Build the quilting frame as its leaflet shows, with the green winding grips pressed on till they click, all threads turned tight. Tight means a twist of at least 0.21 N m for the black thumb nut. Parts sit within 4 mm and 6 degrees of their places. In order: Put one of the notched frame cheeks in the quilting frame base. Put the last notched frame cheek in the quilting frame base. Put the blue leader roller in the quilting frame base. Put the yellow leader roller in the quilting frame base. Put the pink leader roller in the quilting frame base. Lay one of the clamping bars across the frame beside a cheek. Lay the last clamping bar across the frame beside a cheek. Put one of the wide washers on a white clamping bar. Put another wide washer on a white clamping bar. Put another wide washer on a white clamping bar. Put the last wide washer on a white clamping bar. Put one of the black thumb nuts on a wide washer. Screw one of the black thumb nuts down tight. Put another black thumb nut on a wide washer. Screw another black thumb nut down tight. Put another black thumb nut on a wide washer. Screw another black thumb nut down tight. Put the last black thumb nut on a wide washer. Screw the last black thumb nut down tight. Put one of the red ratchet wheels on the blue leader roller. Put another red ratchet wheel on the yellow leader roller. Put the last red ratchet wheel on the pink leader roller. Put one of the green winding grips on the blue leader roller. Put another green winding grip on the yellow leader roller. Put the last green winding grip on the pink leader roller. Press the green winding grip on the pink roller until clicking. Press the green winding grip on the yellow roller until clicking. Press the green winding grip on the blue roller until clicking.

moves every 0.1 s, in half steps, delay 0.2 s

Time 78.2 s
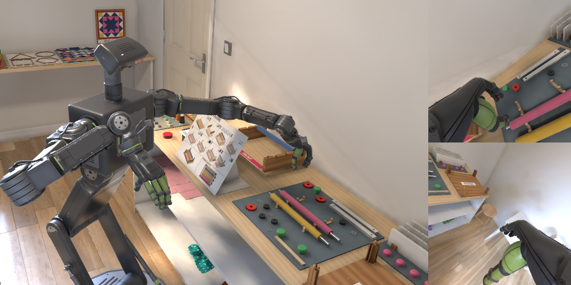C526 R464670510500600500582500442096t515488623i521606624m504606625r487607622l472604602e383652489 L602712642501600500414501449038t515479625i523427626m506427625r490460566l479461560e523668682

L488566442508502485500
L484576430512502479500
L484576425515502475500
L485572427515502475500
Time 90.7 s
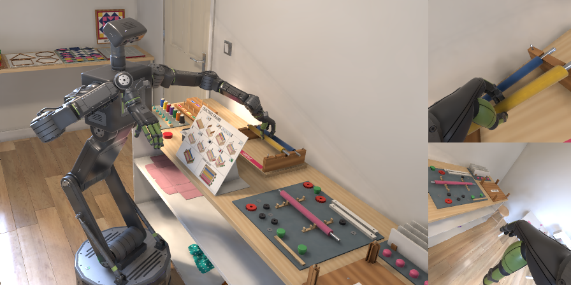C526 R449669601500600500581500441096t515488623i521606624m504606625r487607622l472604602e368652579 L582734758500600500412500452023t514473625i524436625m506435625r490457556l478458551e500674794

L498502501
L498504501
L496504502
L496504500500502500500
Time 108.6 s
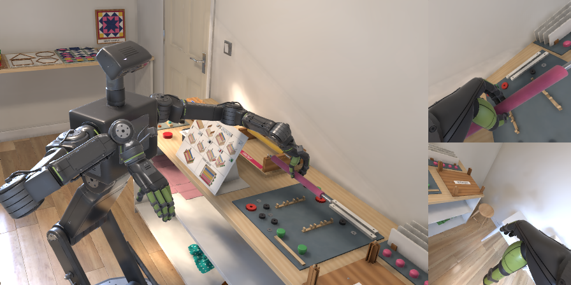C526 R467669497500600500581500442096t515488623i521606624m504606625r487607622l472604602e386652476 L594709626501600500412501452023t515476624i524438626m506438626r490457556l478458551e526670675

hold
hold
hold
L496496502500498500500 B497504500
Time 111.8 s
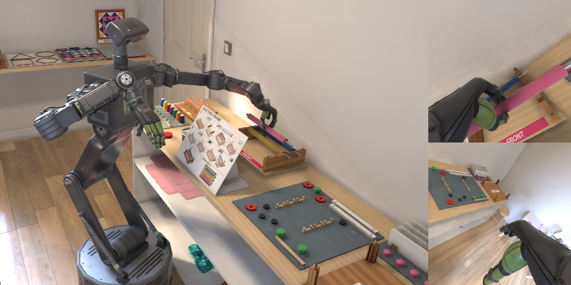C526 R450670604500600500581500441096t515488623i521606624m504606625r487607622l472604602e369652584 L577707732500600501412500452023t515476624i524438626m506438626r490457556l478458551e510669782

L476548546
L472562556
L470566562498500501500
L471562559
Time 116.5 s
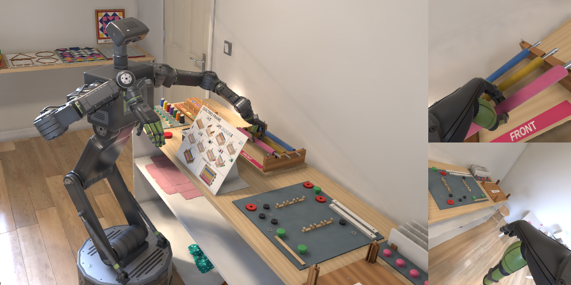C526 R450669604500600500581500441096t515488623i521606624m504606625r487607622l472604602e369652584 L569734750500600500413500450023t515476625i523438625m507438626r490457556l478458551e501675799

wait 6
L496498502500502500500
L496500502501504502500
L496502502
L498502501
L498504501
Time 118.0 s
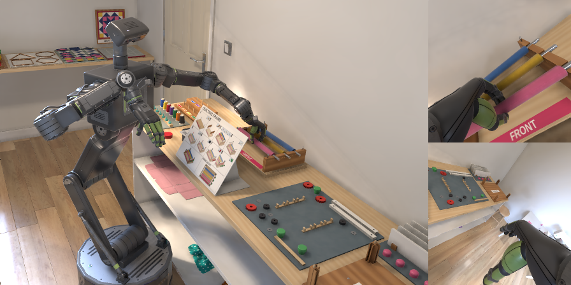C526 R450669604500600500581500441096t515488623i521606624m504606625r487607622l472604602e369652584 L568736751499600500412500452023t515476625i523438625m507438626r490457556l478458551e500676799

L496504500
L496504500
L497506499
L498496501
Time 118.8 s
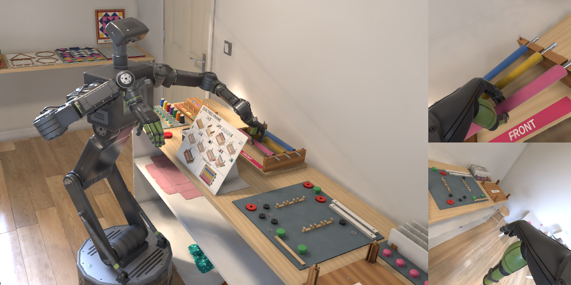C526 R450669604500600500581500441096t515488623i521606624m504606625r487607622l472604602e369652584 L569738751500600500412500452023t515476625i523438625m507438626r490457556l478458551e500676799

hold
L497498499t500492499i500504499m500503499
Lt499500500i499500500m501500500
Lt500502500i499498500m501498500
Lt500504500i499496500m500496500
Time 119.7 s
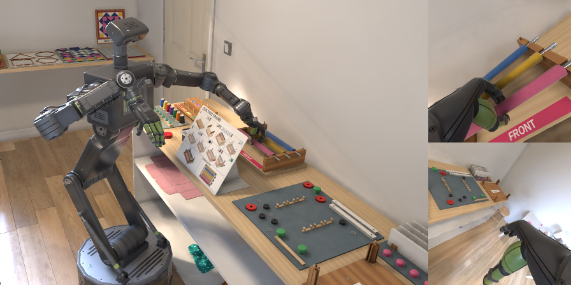C526 R450669604500600500581500441096t515488623i521606624m504606625r487607622l472604602e369652584 L568738750500600500412500452032t515480625i523433625m507433626r490457556l478458551e500676799

Lr500500503l501501506
Lr500500502
Lr500500502
Lr500500502
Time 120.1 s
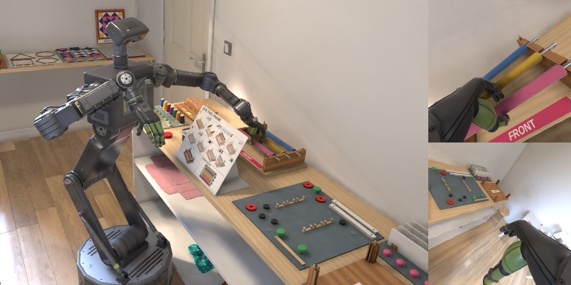C526 R450669604500600500581500441096t515488623i521606624m504606625r487607622l472604602e369652584 L568738750500600500412500452036t515478624i524428625m507428626r490460562l479461557e500676799

Lr500500502
L498486501i500501500m499501500r500500502
L498464501r500500502
L501446502
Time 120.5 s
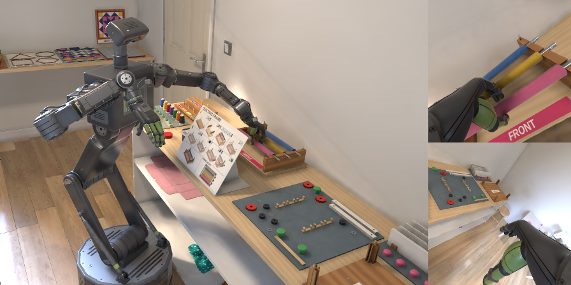C526 R450669604500600500581500441096t515488623i521606624m504606625r487607622l472604602e369652584 L568737750499600500412500452035t515478624i524428625m507428626r490460565l479461559e500676799

L504438503
L525446505
L563466513
L580482516501498497500
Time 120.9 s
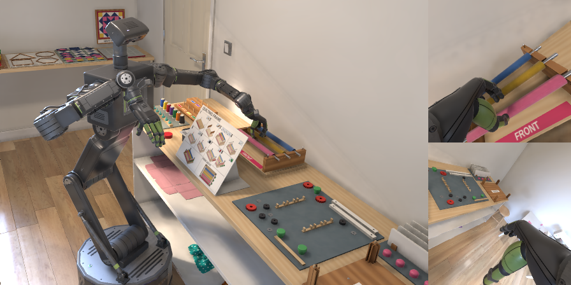C526 R450669604500600500581500441096t515488623i521606624m504606625r487607622l472604602e369652584 L571726751500600500412500452034t515478624i524429625m506429626r490460566l479461559e501673799

L570490514
L543492510
L516494505
hold
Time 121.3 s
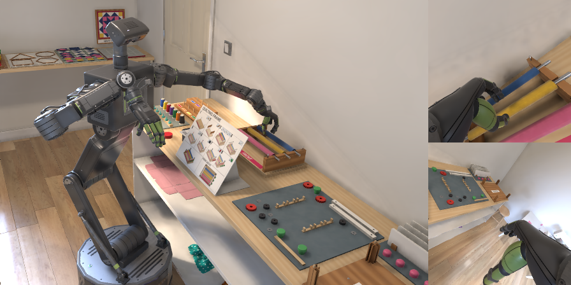C526 R450670604500600500581500441096t515488623i521606624m504606625r487607622l472604602e369652584 L585723754500600500413500451034t515478624i524429625m506429626r490460566l479461559e505673792

L496496502
hold
hold
hold
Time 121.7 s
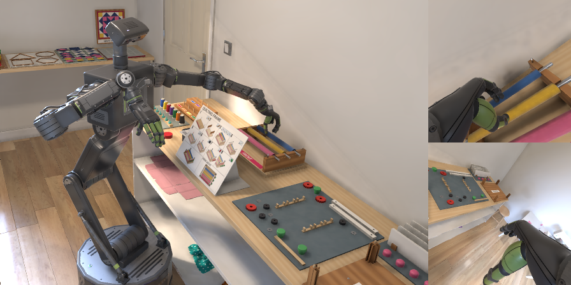C526 R450669604500600500581500441096t515488623i521606624m504606625r487607622l472604602e369652584 L585723754501600500413501451034t515478624i524429625m506429626r490460566l479461559e505673792

B503498500
B509495500
B516491500
B522487499
B528483499
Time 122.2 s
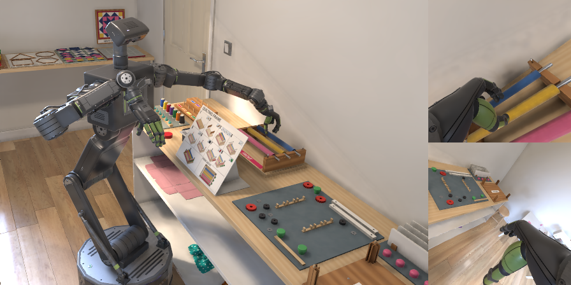C526 R451669603500600499581499441096t515488623i521606624m504606625r487607622l472604602e371652580 L586723753501600500413501451034t515478624i524429625m506429626r490460566l479461559e507674789

B533480499
B538477499
B543475499
B547472499
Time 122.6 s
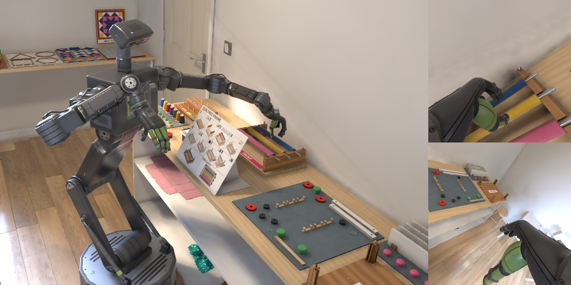C526 R457669591500600500581500441096t515488623i521606624m504606625r487607622l472604602e376652570 L593723741501600500413501451034t515478624i524429625m506429626r490460566l479461559e512674778

B551470499
B554468499
B557466498
B558465498
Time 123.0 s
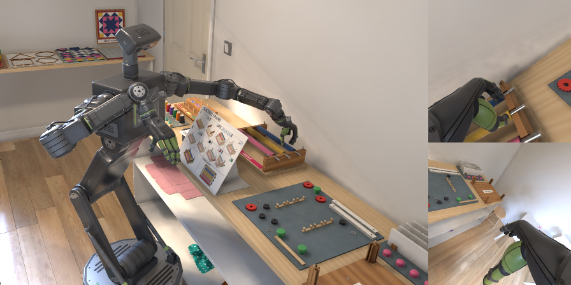C526 R467669570500600500580500440096t515488623i521606624m504606625r487607622l472604602e386652550 L604723720501600500413501451034t515478624i524429625m506429626r490460566l479461559e523674757

B559464498
B560464499
B560465499
B559466499
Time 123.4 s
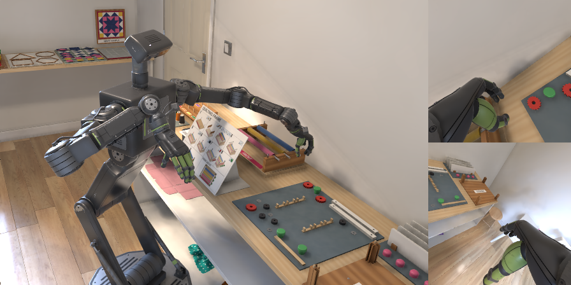C526 R482670540500600500580500440096t515488623i521606624m504606625r487607622l472604602e402652517 L619723688501600500412501452034t515478624i524429625m506429626r490460566l479461559e541674724

B557466498
B555467498
B552469499
B548471499
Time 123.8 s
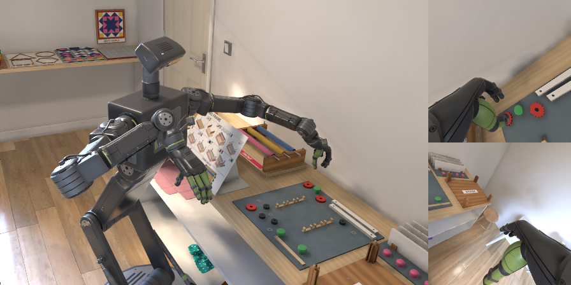C526 R496670514500600500580500440096t515488623i521606624m504606625r487607622l472604602e415652491 L633723661500600500412501452034t515478624i524429625m506429626r490460566l479461559e555673698

B544474499
B539477499
B534480499
B529482499
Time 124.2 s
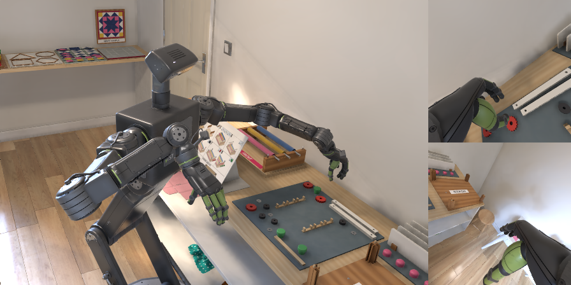C526 R506670492500600500580500439096t515488623i521606624m504606625r487607622l472604602e425652471 L644723639501600501412501453034t515478624i524429625m506429626r490460566l479461559e565673678

B524486499
B517490500
B511494500
hold
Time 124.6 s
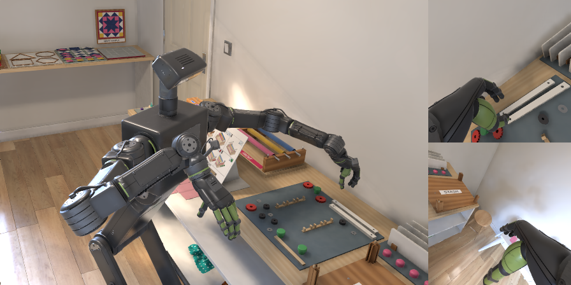C526 R512670479500600500579500439096t515488623i521606624m504606625r487607622l472604602e430652460 L650723626501600501412501453034t515478624i524429625m506429626r490460566l479461559e571673666

hold
hold
hold
hold
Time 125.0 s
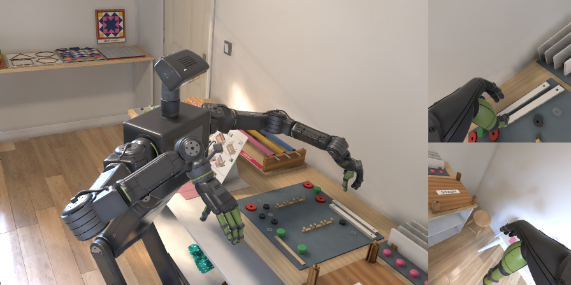C526 R512669478500600500579500439096t515488623i521606624m504606625r487607622l472604602e431652459 L651723625501600500412501453034t515478624i524429625m506429626r490460566l479461559e571673665

hold
hold
hold
hold
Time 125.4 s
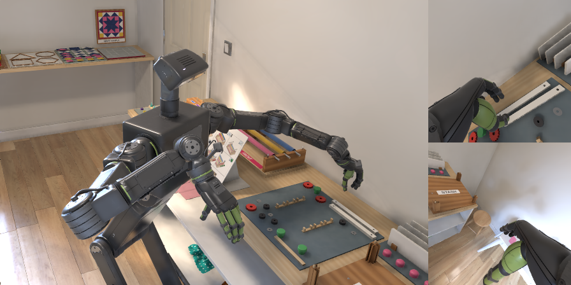C526 R513670478500600500579500439096t515488623i521606624m504606625r487607622l472604602e431652459 L652723625500600500412501453034t515478624i524429625m506429626r490460566l479461559e572674665

hold
L506514508
L515536515
L520560521500498500500
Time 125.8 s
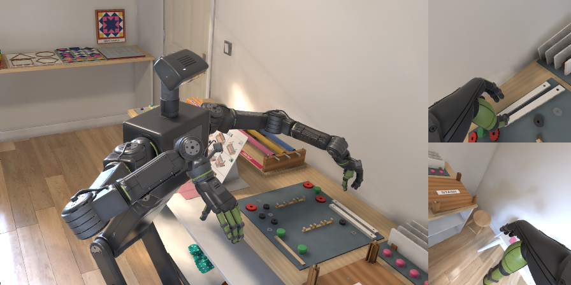C526 R513669478500600500579500439096t515488623i521606624m504606625r487607622l472604602e431652459 L652723625501600500412501453034t515478624i524429625m506429626r490460566l479461559e572674665

L525574525
L528578528500498500500
L527572529500498500500
L517558520499498498500
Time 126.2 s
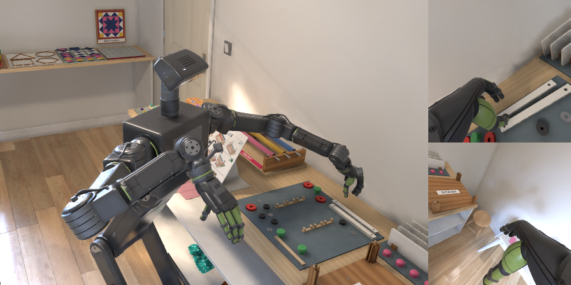C526 R513669478500600500579500439096t515488623i521606624m504606625r487607622l472604602e431652459 L657737630500600500412500452034t515478624i524429625m506429626r490460566l479461559e572679661

L507540510499498498500
L502518504
L498504501
hold
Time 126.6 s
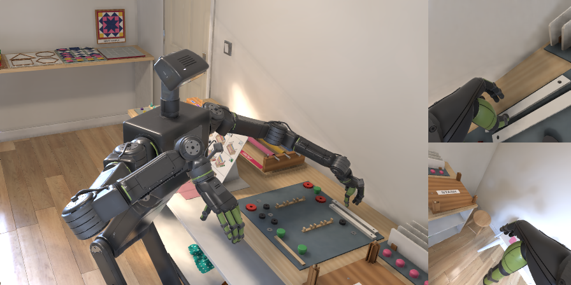C526 R513669478500600500579500439096t515488623i521606624m504606625r487607622l472604602e431652459 L661749634500600500413500451034t515478624i524429625m506429626r490460566l479461559e572683657

hold
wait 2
L497498499
L498502496
L498506496500502500500
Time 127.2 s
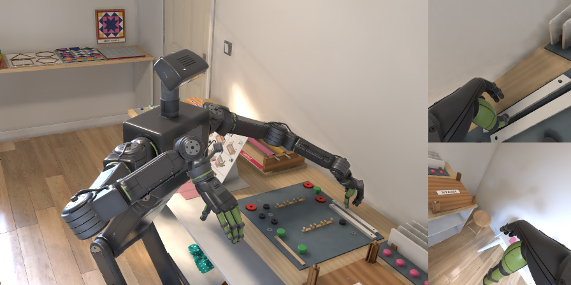C526 R513669478500600500579500439096t515488623i521606624m504606625r487607622l472604602e431652459 L661749634500600500413500451034t515478624i524429625m506429626r490460566l479461559e572684657

L496508497
L496508497
L498508496
L497506499
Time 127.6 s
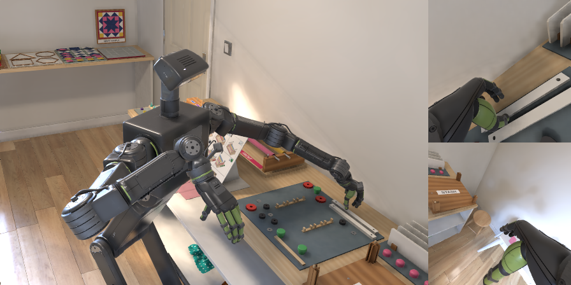C526 R513669478500600500579500439096t515488623i521606624m504606625r487607622l472604602e431652459 L661752633500600500413500451034t515478624i524429625m506429626r490460566l479461559e572685656

L498506501
L498506501
L497506499
L498506501
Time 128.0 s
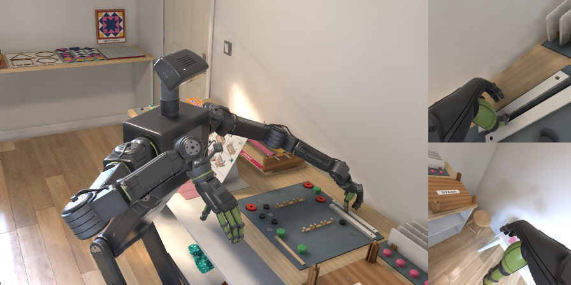C526 R513669478500600500579500439096t515488623i521606624m504606625r487607622l472604602e431652459 L661754633500600500413500451034t515478624i524429625m506429626r490460566l479461559e572685655

L498506501
L497504499
L497504499t500499500
L497506499
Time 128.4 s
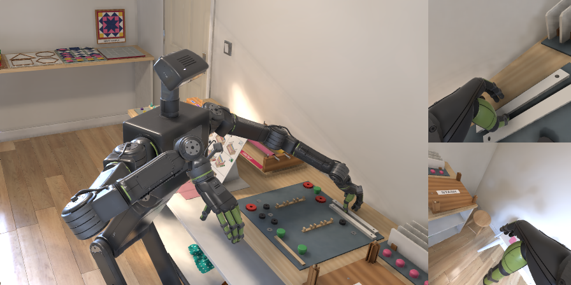C526 R513669478500600500579500439096t515488623i521606624m504606625r487607622l472604602e431652459 L661755633500600500413500451034t515478624i524429625m506429626r490460566l479461559e572686654

L498506501
L498506501
L496506502
L496496502
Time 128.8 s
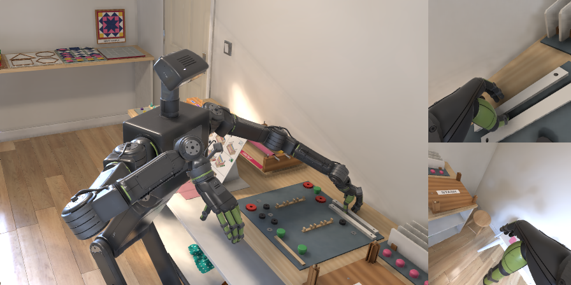C526 R513669478500600500579500439096t515488623i521606624m504606625r487607622l472604602e431652459 L661757633500600500413500451034t515478624i524429625m506429626r490460566l479461559e572687653

hold
hold
L498498501
hold
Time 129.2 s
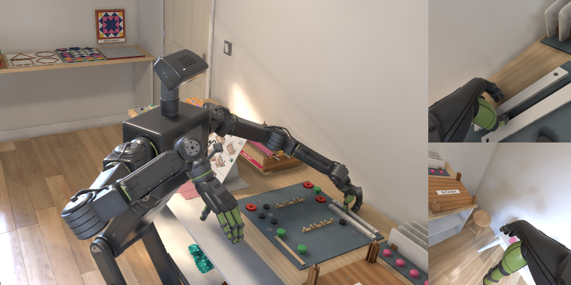C526 R513669478500600500579500439096t515488623i521606624m504606625r487607622l472604602e431652459 L661757633500600500413500451033t515477624i524429625m506429626r490460566l479461559e572687654

hold
Lt500495500i500505500m500506500
L496496500
L495496498i500505500m500506500
L495496498t500495500i500505500m500506500
Lt500496500i500505500m500506500
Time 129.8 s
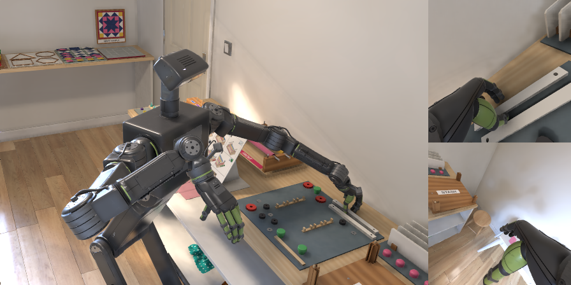C526 R513669478500600500579500439096t515488623i521606624m504606625r487607622l472604602e431652459 L660756633500600500413500451025t515474624i524433625m506434626r490460566l479461559e572687654

Lt500496500i500505500m500506499
Lt500501500i500505500m500501499
Li500505500
Lt500496499i500501499m500502499
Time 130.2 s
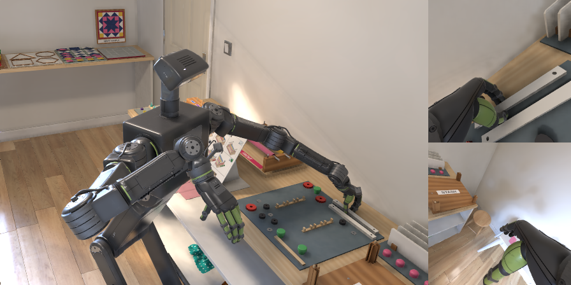C526 R513669478500600500579500439096t515488623i521606624m504606625r487607622l472604602e431652459 L660756632500600500413500451018t515471625i524438626m506439626r490460566l479461559e572687654

Lt501490498i499502499m500505499r500500499l500500499
L497498499t501485496i499503498m500506498r500500497l500500497
Lm500506498l501500497
Lt501488497i499505499r500500497
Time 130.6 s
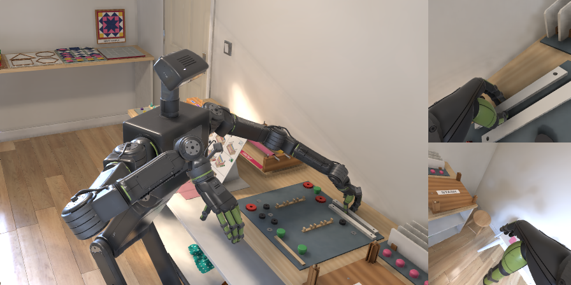C526 R513669478500600500579500439096t515488623i521606624m504606625r487607622l472604602e431652459 L660756632500600500413500451017t515472625i524440625m506439625r490460566l479461559e572687654

Lm500507497r500500497l501499497
hold
L498494501r500500497
L498478501i500505498r500500497l500500498
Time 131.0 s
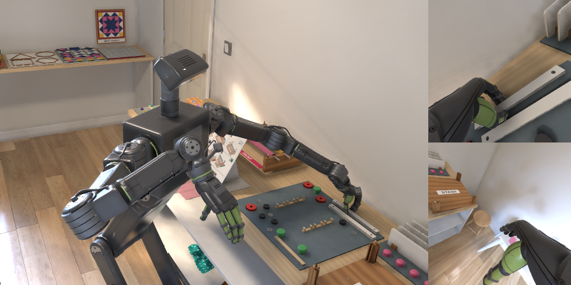C526 R513669478500600500579500439096t515488623i521606624m504606625r487607622l472604602e431652459 L660756632500600500413500451016t515470624i523439626m506440625r490460562l480461555e572687654

L498456501
L496440502
L496432509r500499498l500499499
L489422526
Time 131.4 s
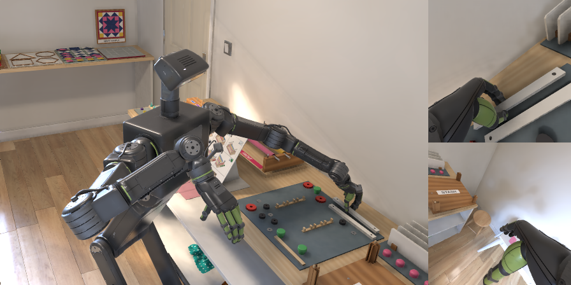C526 R513669478500600500579500439096t515488623i521606624m504606625r487607622l472604602e431652459 L660750632500600500413500451016t516470624i524440625m507440625r491460559l479460553e572684657

L483414545
L479414559r499499499l500499499
L477414564
L478416561
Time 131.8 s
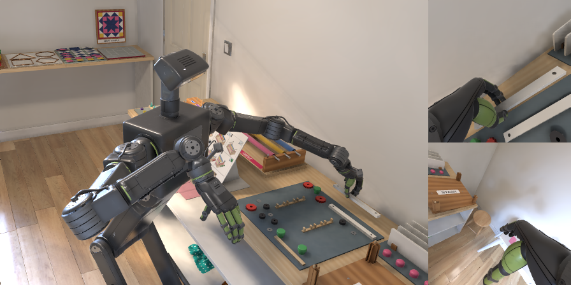C526 R513669478500600500579500439096t515488623i521606624m504606625r487607622l472604602e431652459 L657734639500600500413500451016t516470624i524440625m507440625r491459557l479459552e569676669

L482422552r500499499
L486438541
L491456530
L495476516
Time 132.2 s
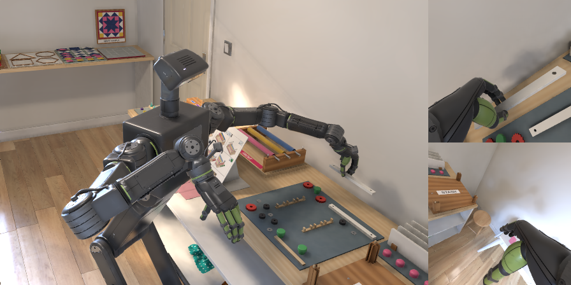C526 R513669478500600500579500439096t515488623i521606624m504606625r487607622l472604602e431652459 L653717652500600500413500451016t516470624i524440625m507440625r490458556l478459551e564669678

hold
hold
hold
hold
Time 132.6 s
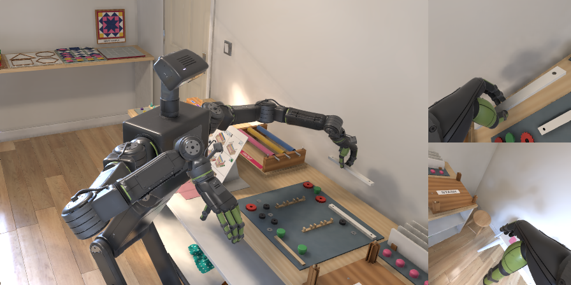C526 R513669478500600500579500439096t515488623i521606624m504606625r487607622l472604602e431652459 L653713655500600500413500451016t516470624i524440625m507440625r490458556l478459551e563668680

L496498500
hold
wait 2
B498501505
B494504519
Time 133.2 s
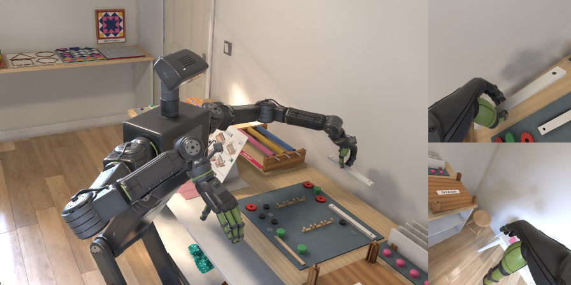C526 R513669478500600500579500439096t515488623i521606624m504606625r487607622l472604602e431652459 L653713655500600500413500451016t516470624i524440625m507440625r490458556l478459551e563668680

L496496500 B488508537
B482511551
B479513556
B481512554
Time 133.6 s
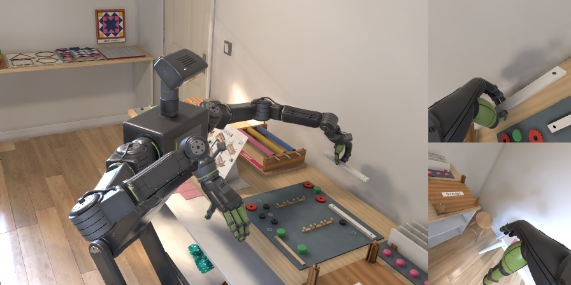C526 R519670485500600500584500445096t515488623i521606624m504606625r487607622l472604602e441652461 L645713671500600501417500445016t516470624i524440625m507440625r490458556l478459551e551668694

L498498501 B485509543
B491505526
B496503512
B496505516
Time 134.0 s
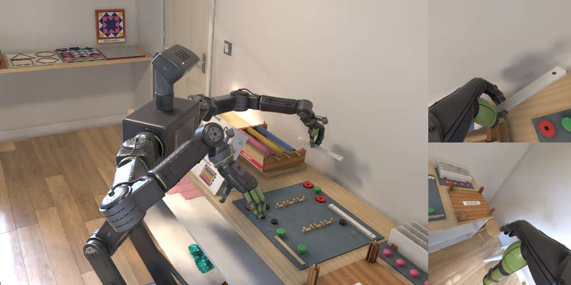C526 R528669503500600499590499457096t515488623i521606624m504606625r487607622l472604602e453652466 L628713705500600499425500434016t516470624i524440625m507440625r490458556l478459551e535668710

B490511534
B484515550
B482518556
B483517553
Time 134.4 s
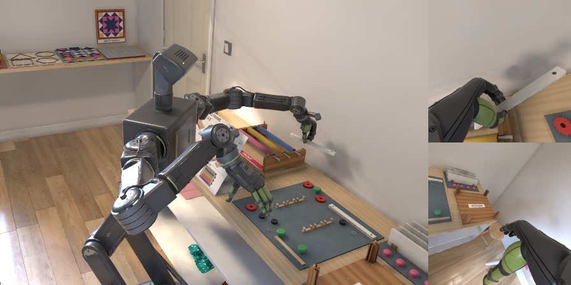C526 R536671510500600501594501465096t515488623i521606624m504606625r487607622l472604602e464652472 L617713720500600501431500428016t516470624i524440625m507440625r490458556l478459551e520668723

B487513541
B493507522
hold
hold
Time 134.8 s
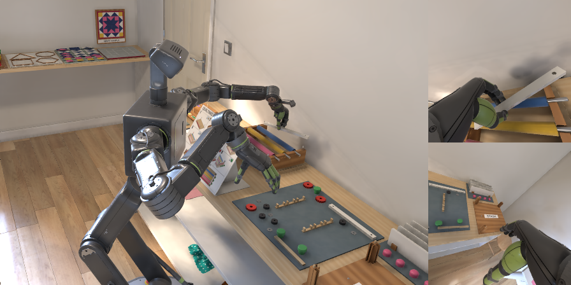C526 R541669535501600499598499479096t515488623i521606624m504606625r487607622l472604602e476652481 L592714754500600499442500419016t516470624i524440625m507440625r490458556l478459551e501668737

hold
hold
hold
hold
